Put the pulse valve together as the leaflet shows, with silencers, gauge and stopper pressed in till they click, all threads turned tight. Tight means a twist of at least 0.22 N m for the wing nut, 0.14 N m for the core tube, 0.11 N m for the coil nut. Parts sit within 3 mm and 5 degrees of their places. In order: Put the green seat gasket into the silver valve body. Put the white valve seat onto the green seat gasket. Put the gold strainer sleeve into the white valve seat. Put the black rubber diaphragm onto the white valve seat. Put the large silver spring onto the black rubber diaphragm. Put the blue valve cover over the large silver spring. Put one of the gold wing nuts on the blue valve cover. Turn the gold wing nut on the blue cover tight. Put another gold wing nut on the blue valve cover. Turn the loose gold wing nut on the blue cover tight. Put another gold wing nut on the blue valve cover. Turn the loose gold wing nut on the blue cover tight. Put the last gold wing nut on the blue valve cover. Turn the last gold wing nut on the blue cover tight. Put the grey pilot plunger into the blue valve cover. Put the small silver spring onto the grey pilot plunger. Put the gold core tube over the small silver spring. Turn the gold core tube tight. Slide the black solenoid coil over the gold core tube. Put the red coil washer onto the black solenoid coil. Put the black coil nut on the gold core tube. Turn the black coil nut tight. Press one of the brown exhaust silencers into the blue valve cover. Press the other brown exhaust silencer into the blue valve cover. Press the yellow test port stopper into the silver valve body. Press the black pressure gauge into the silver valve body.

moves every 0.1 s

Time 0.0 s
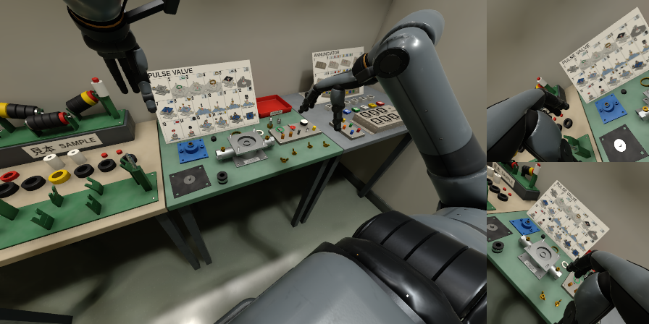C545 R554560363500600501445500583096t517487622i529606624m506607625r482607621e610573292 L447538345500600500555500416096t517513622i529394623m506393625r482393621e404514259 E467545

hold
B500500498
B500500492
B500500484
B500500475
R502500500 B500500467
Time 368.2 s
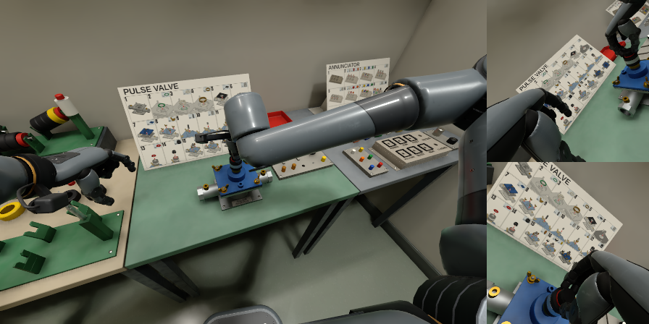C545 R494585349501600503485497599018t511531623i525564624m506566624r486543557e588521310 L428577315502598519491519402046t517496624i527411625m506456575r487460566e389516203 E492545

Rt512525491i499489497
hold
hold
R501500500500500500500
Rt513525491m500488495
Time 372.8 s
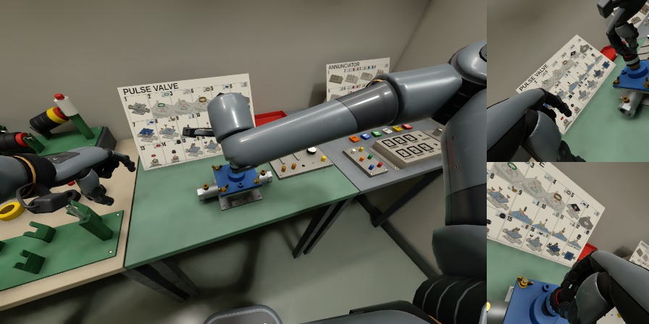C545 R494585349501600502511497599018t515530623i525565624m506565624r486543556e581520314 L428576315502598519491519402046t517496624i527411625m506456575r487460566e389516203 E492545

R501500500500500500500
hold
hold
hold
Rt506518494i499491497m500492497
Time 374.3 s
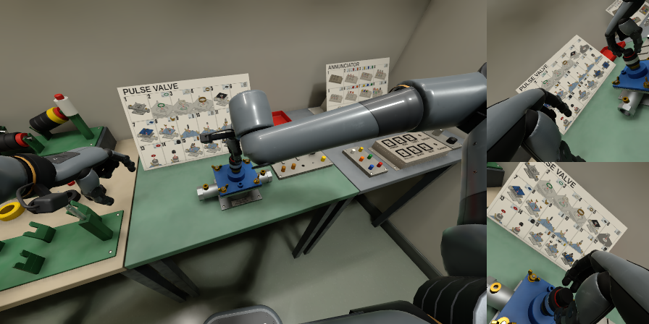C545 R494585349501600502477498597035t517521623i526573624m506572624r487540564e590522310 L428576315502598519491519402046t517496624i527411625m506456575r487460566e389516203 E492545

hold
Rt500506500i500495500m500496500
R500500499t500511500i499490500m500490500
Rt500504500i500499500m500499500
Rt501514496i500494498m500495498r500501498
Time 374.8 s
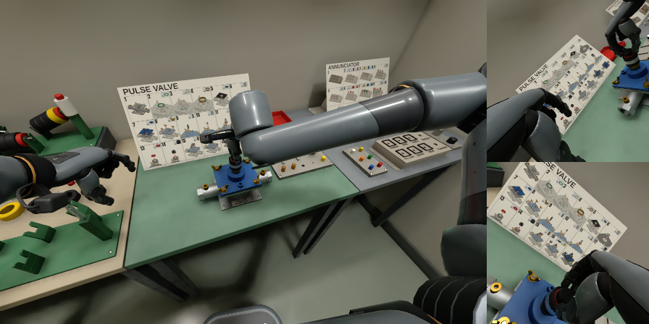C545 R494585349501600502477498597024t517527624i525568625m506567624r487540566e590522310 L428576315502598519491519402046t517496624i527411625m506456575r487460566e389516203 E492545

Rt503525490i499488495m500490495r500500497
Rt504533486i499482494m500485494
Rt504530487r500500497
Rt505531487i498481495m500486495r500500497
hold
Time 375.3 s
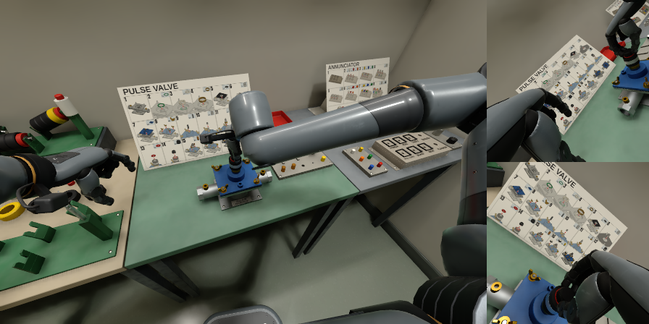C545 R494585349501600502477498597018t516531622i525567624m506565623r487540562e589522310 L428576315502598519491519402046t517496624i527411625m506456575r487460566e388516203 E492545

Ri498481494m500486494r500500497
R499499500
R499499500500501500500
R499499500500503500500i499482494m500487494r500501498
R499499500500504500500
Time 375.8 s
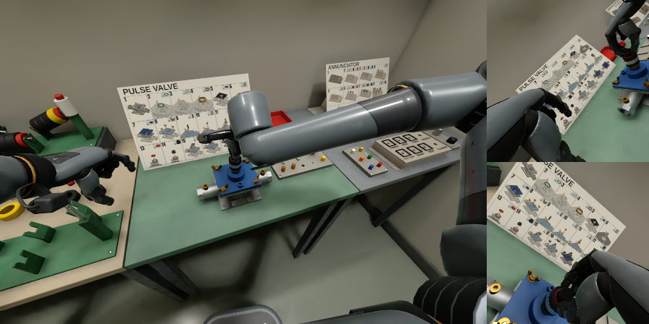C545 R494585349501600502480498598018t516530623i525566624m506564623r487541558e589522310 L428576315502598519491519402046t517496624i527411625m506456575r487460566e388516203 E492545

R499499500500507500500
R500499500500511501500t506530487i499483494r500501499e491495503
R500499500500513500500
R500499500500514500500
R500499500500515500500
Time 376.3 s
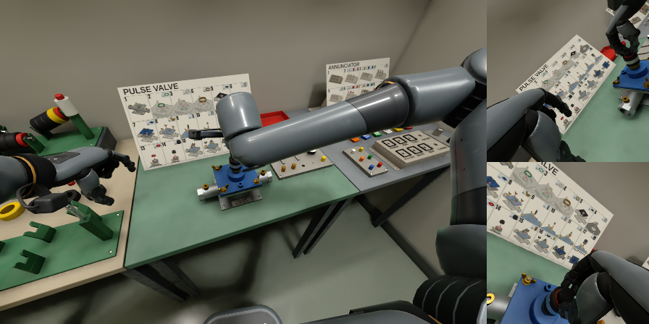C545 R494585349500600502501498600018t513530622i525565624m506565624r487542557e585521312 L428576315502598519491519402046t517496624i527411625m506456575r487460566e389516203 E492545

R500499500500515500500t510530487r500501499
R501499500500515500500
R501499499501515500500
R501499499501515500500
R501499499500515500500
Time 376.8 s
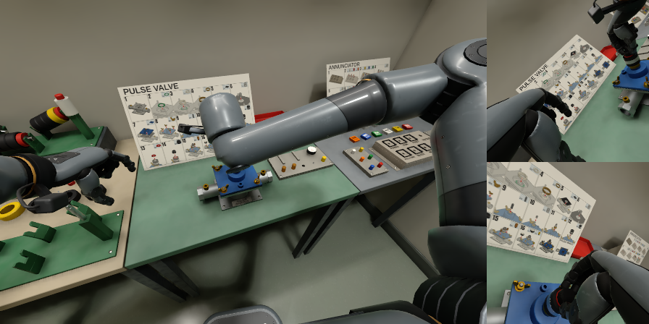C545 R494585349501600503527497596018t511531622i525564624m506566624r486543556e578521315 L428576315502598519491519402046t517496624i527411625m506456575r487460566e389516203 E492545

R502499499499513500500t513530487i499486495m500485493
Re493497501
hold
R502499498t515530487m500484493
hold
R501499499500500500500
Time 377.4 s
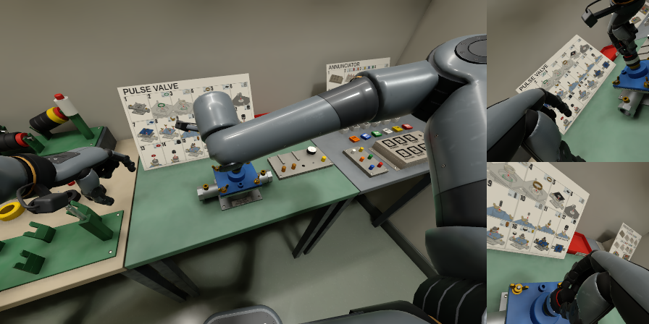C545 R494585349501600502534498594018t511531622i525564624m506566624r486543556e575520316 L428576315502598519491519402046t517496624i527411625m506456575r487460566e389516203 E492545

Rt516530487
hold
hold
Rt507520493i499491497m500490496
R504499498500500500500t495502500i500499500m500498500
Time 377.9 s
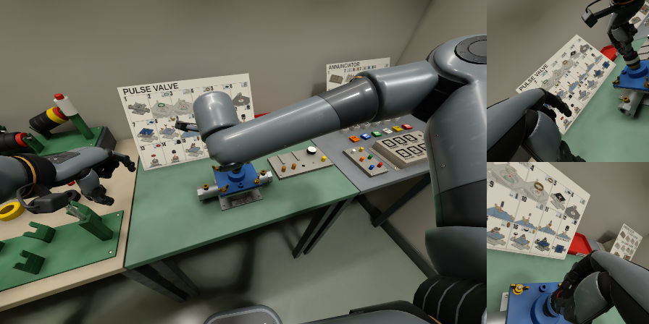C545 R494585349501600502533498594016t523532622i525564624m506566624r486543556e575520316 L428577315502598519491519402046t517496624i527411625m506456575r487460566e389516203 E492545

R504499498500498500500t493497500i500502500m500501500
R504499498500493500500t494497500i500502500m500501500
R503500498499478499500t494497499i500502500m500501499
R503500499499466499500i500502500m500502500
R502500500500474500500t498493500i501505500m500505500r500499503
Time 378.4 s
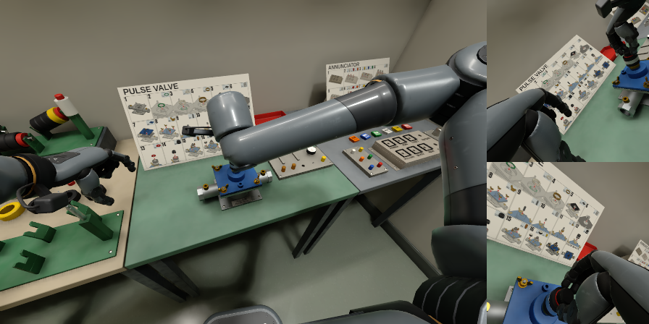C545 R494585349501600502505498600024t514527622i525568624m506569624r486543556e583521313 L428576315502598519491519402046t517496624i527411625m506456575r487460566e389516203 E492545

R501500500501489500500t501494501i501507501r500498506
R498501499500497500500m500502500r500498507
Rt502498501i500501501r500498506
Rt502503501i500496500m500498501r500499505 L499500499
R500500500t502507500i499490499m500493500
